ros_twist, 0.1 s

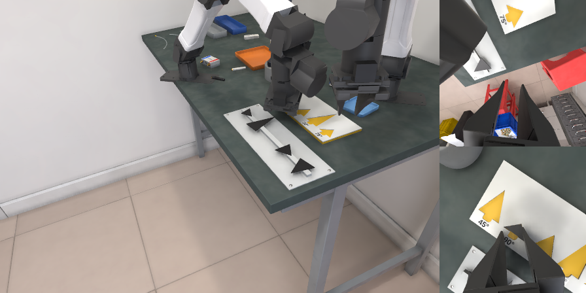R 176 62 23, -36 -4 -93, 1 100 -5, 30. L 369 210 125, 12 5 -99, -20 98 2, 27. Camera 918 199 446, -72 -34 -61, -37 92 -9

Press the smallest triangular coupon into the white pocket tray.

right_twist: {linear: {x: 0.010, y: -0.046, z: 0.052}, angular: {x: -0.04, y: 0.05, z: 0.03}}
right_gripper: {position: 0.031}
left_twist: {linear: {x: 0.000, y: 0.000, z: 0.000}, angular: {x: 0.00, y: 0.00, z: 0.00}}
left_gripper: {position: 0.027}
